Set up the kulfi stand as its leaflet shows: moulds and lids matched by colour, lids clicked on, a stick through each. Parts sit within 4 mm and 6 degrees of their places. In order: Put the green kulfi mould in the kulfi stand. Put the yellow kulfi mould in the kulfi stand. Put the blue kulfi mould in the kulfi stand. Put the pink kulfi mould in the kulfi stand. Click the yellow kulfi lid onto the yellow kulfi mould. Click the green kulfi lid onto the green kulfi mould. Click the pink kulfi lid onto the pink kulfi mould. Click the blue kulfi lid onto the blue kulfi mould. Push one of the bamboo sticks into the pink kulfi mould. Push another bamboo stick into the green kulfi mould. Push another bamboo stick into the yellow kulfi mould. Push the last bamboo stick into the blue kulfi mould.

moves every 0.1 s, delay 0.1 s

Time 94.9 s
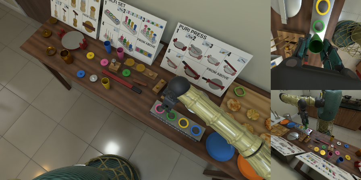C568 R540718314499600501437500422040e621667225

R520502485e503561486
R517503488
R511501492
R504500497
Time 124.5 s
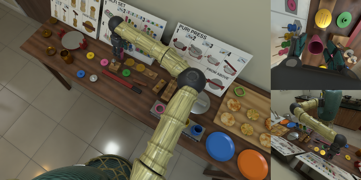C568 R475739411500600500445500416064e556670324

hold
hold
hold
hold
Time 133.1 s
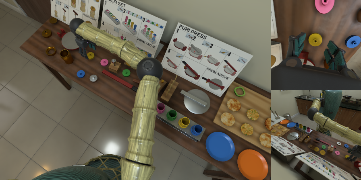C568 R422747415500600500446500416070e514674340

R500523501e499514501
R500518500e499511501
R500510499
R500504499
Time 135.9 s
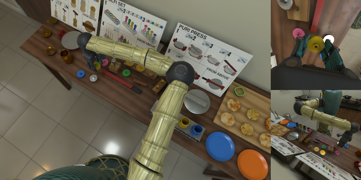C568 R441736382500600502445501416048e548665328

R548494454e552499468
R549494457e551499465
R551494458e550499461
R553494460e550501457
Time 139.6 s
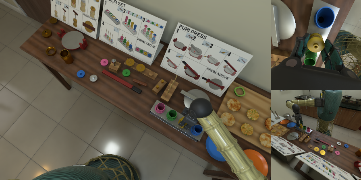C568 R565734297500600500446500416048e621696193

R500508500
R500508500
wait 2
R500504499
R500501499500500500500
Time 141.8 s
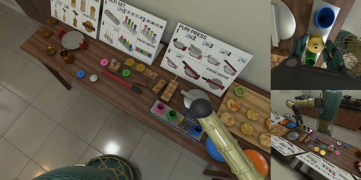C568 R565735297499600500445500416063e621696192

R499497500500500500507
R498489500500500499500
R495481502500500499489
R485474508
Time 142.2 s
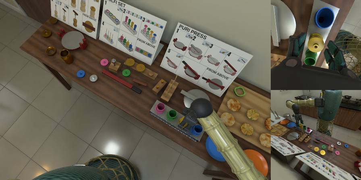C568 R565733297500600500445500416070e621696193

R473474515
R458485523
R448498529
R446505534
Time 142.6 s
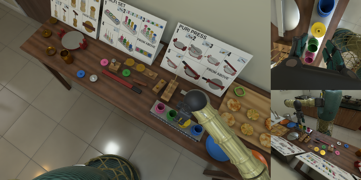C568 R554723303501600500445501416059e623690208

R449507537
R452507540
R455507544
R457507547e479481567
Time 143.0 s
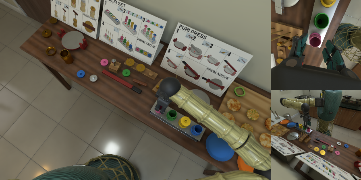C568 R535726316501600500445500416059e620677238

R459508548e476486564
R460508549e474488560
R461507550501499501500
R462507550
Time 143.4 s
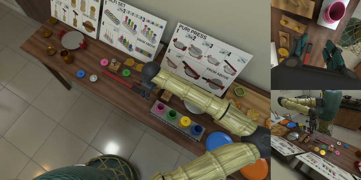C568 R515729339501600499445500416059e609670267

R462508551e466493552
R463508551e464498550
R464509551e463498546
R465511548e463500542
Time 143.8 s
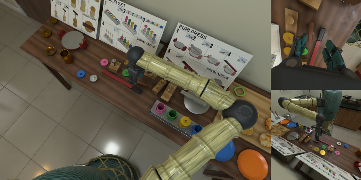C568 R499732361501600499446500416059e594666291

R468515543e465504537
R477520532e475508526
R486523521
R494519511
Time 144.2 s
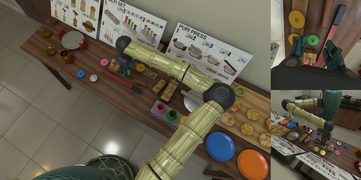C568 R485738379501600499446500416059e579667307

R499513504
R500506500
R500502500
hold
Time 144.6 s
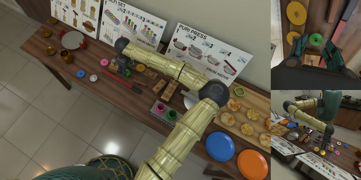C568 R484744382501600500446500416059e577669309

hold
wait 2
R499501500
R499508499
R499517499
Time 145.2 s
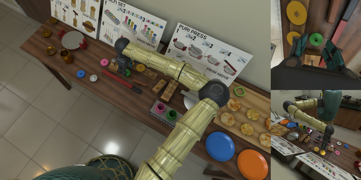C568 R484745382500600500446501416059e577670309

R500523499e501512501
R500523500e501514501
R500518500
R499510500
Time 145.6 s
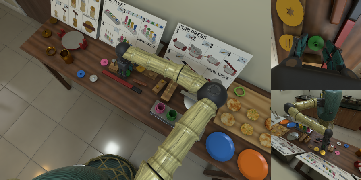C568 R484755382500600500446500416059e577674310

hold
R500501499
R500500500500500500483
hold
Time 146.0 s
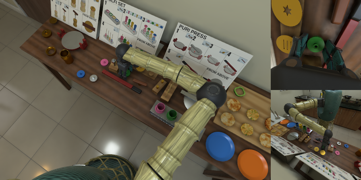C568 R484756382501600500446501416059e577675310

hold
hold
hold
R500500499500500500491
hold
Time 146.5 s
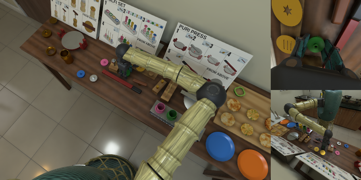C568 R484756382500600500446500416049e577675311

hold
hold
R499490500
R500478499
R503462492e507486492
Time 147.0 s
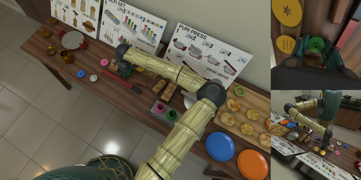C568 R484755382500600500446500416049e577674310

R508454483e514484485
R517457469e525484474
R524467455e533489465
R529479446e536495459
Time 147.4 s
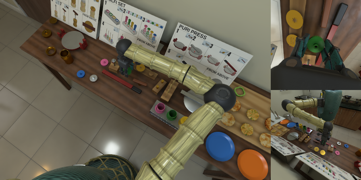C568 R487738374500600501446501416049e583667303

R531487444e538499454
R533490444e539505450
R536490446
R540491448
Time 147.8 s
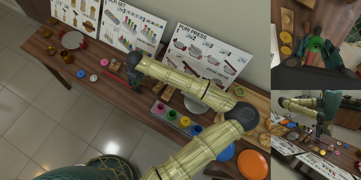C568 R500731351500600502446501416049e600667283

R544491451
R548491454
R550491457
R550491461
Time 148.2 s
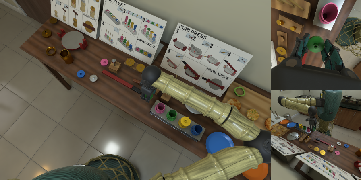C568 R519727330500600501446501416049e614671256

R548491464
R541493470
R532495476
R521496485
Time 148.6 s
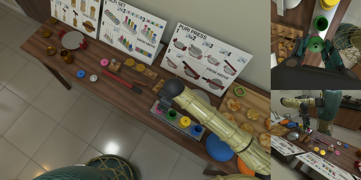C568 R539724314499600501446500416049e622681228

R513497491
R506499496
R502500498
hold
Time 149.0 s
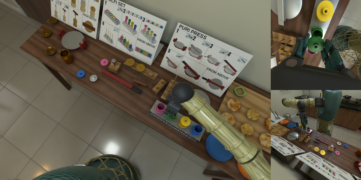C568 R545722309500600500446500416049e623685220

hold
hold
R503504498
R507509496
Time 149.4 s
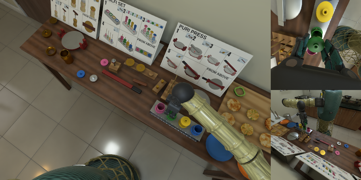C568 R546723309500600500446500416049e623685220

R508514495
R506517496
R503516497
R500513499
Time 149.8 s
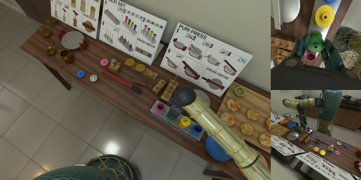C568 R549729307500600500446500416049e623687215

R499509500
R499506500
R500505500
R500507500
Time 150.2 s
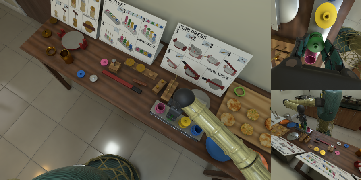C568 R549733307500600500446500416049e623688214

R500508500
R499506500
R499508499
R500508500
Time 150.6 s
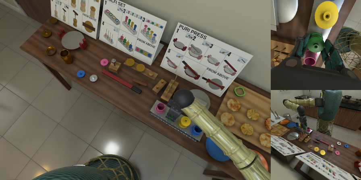C568 R549735307500600500446500416049e623688214

hold
hold
R500505500
R500501500
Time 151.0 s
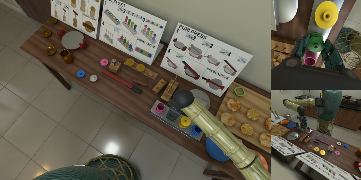C568 R549735307500600500446500416049e623688214

hold
R500501499
hold
hold
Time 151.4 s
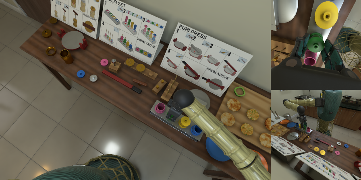C568 R549735307500600500446500416049e623688214

R500500500500500500500
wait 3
R499500500500500500514
hold
hold
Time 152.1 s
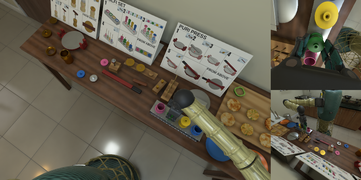C568 R549735307500600500446500416049e623688213

hold
R500499500500500500507
R500491500
R498481501
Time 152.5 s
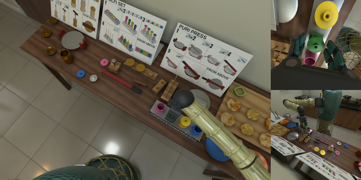C568 R549735307500600500446500416066e623688213

R491470505500499500500
R482462511499497500500
R467468521499495500500
R453483531500495499500
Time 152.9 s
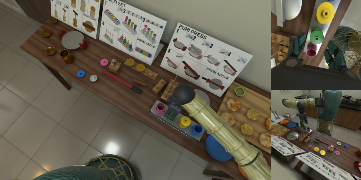C568 R545723310499600500448500415070e622685220

R446495536500494500500
R444500536500493500500
R444502535500493501500e474473569
R444503536500493501500e472479566
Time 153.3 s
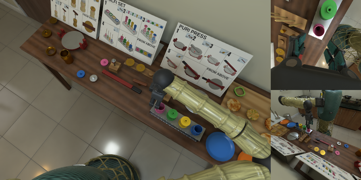C568 R524718324501600500456500410070e616670249

R446503539501492501500e466479564
R447502540501492501500e464481560
R448502541501492501500e462486557
R450502543501492501500e458489555
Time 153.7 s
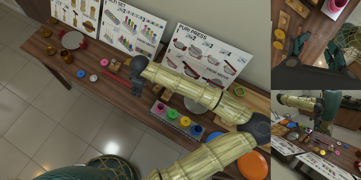C568 R501719341501600499466499406070e602660277

R452503545501492501500e457492551
R453503546501492501500e455495548
R455503548501492501500e455496544
R456503550501492500500e453499542
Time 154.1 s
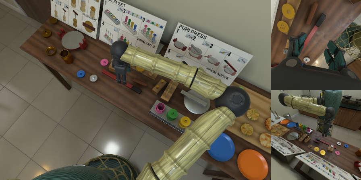C568 R481720360500600499478499403070e583656300

R458503551501492500500e453500538
R459503552502493501500e452502535
R460506551502493501500e451505533
R461511550501493500500e450509531
